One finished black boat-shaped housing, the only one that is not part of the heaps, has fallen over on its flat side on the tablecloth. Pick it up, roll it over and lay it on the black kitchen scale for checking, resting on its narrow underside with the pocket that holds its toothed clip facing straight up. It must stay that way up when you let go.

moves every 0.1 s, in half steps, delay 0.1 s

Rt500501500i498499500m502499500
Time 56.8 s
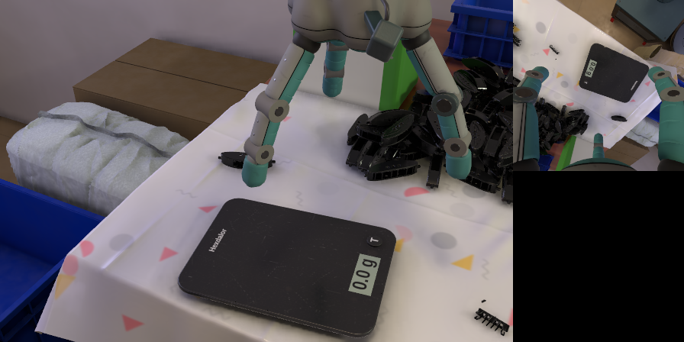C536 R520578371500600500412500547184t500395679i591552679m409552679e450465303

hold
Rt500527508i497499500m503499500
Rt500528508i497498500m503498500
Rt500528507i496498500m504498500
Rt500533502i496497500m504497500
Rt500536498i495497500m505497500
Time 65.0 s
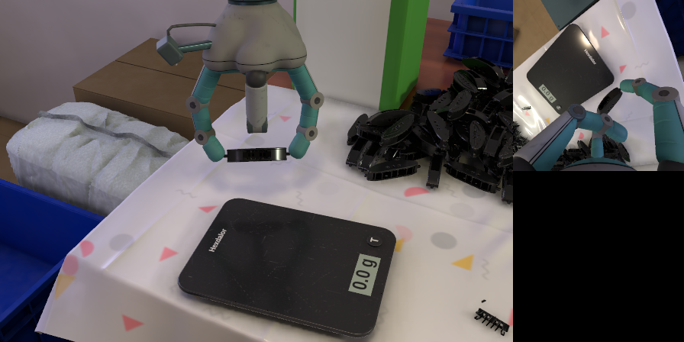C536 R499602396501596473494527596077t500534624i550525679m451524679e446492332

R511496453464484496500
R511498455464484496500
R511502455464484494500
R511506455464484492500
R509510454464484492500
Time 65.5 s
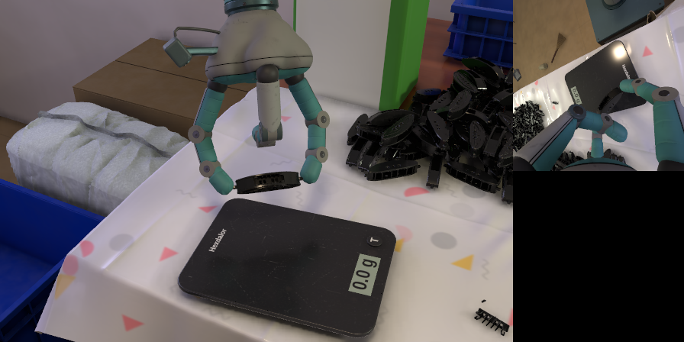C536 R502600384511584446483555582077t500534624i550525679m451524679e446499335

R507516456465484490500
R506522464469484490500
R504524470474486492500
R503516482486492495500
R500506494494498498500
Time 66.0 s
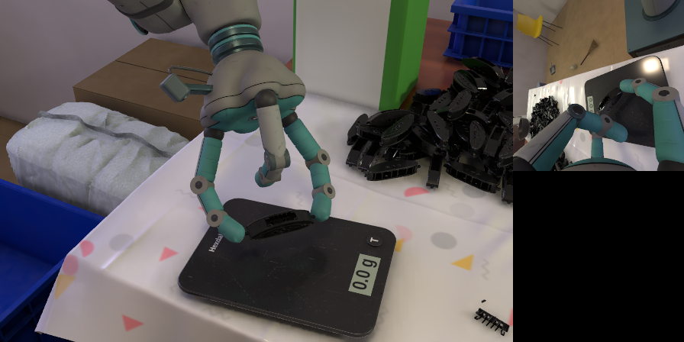C536 R505605372527562426478578558077t500534624i550525679m451525679e444508340

hold
hold
R500514500
R500528500
R500530498
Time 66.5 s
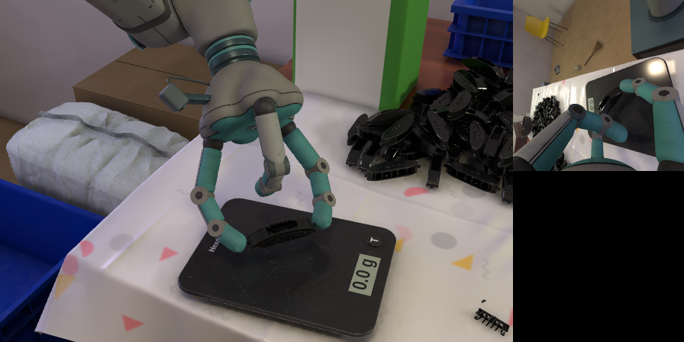C536 R505606372527561426479579558077t500534624i550525679m451525679e444510340

R500520500
R500516500
R500510500
R500504500
hold
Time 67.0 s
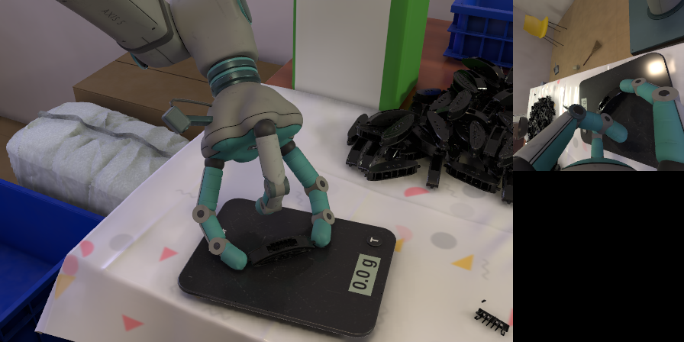C536 R505612371527561426479579557077t500534624i550525679m451525679e444514341

hold
hold
Ri509505501m491505501
Ri510506501m490506501
Ri510506501m490506501
Ri509506500m491505500
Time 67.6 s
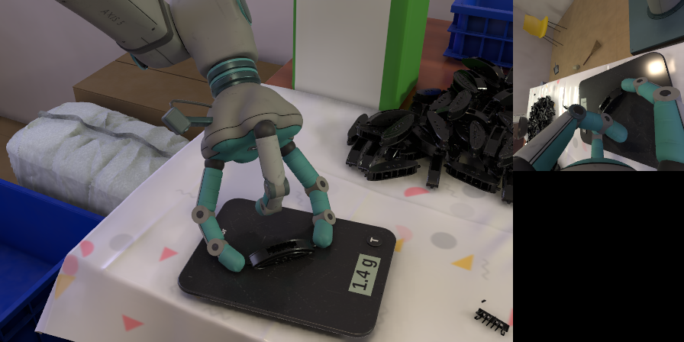C536 R505612371527561426479579558083t500534624i554527679m446527679e444513341

R500502500i508506500m492506500
Ri506507499m494506499
Ri504508499m496507499
Ri501508499m497508498
Ri499508500m499508499
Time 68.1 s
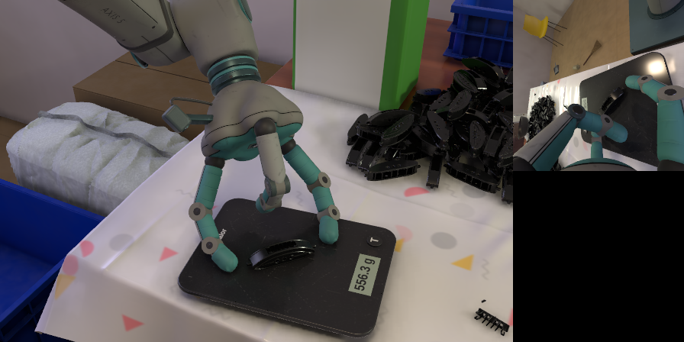C536 R505611371527561426479579558093t500534624i561530678m439530679e444513341

hold
hold
R498486502502500500500
R498466504504500500500
R497440510512500505500i498496500m502496501
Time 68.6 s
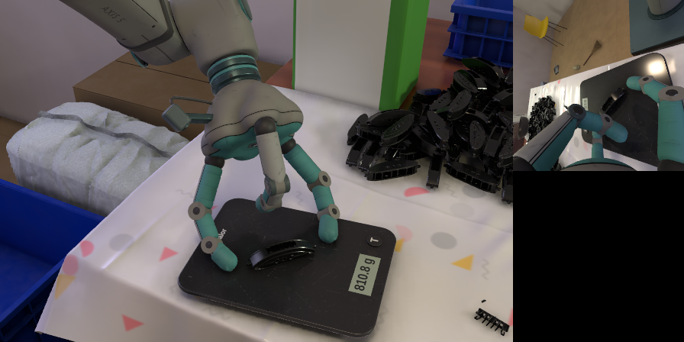C536 R505609372527562426479579558097t500534624i559536679m439536678e444510340

R495426516521500509500i499495500m503495501
R493422522529500510500i499496500m503497501
R490432525529500510500i499500500
R490436529523500509500i500501500
R488444531518502507500
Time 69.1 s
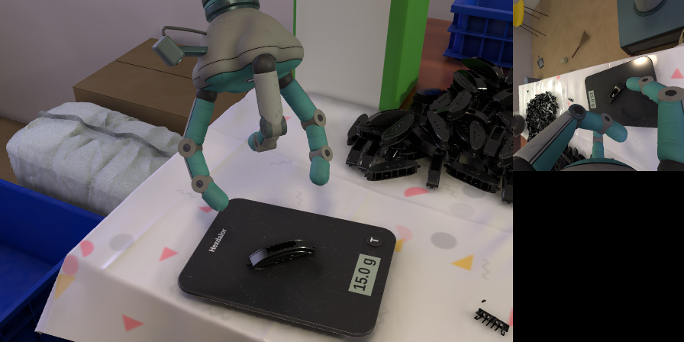C536 R503591378522578442473562573092t500534624i558533679m441533679e442490332

R493468522
R498490508502500502500
hold
hold
hold
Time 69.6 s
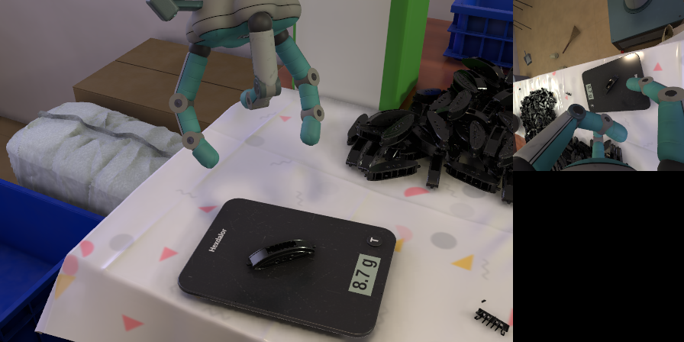C536 R501586381520582446471557577092t500534624i558533679m441533679e441488331

hold
hold
hold
hold
hold
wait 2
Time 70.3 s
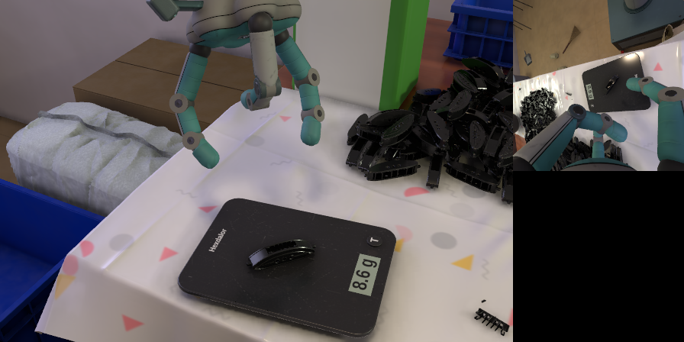C536 R502586381520582446472557577092t500534624i558533679m441533679e442488331

hold
hold
hold
hold
hold
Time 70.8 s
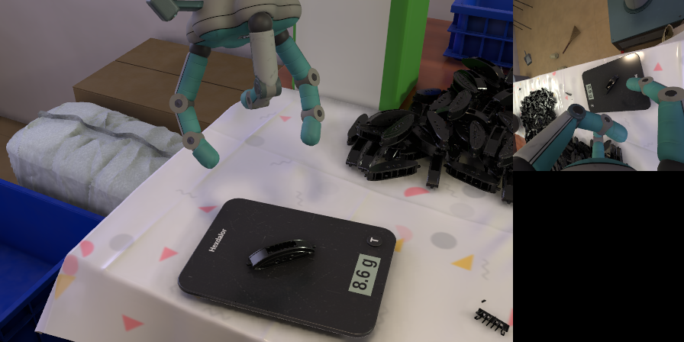C536 R502586381520582446472557577093t500534624i558533679m441533679e441488331

done
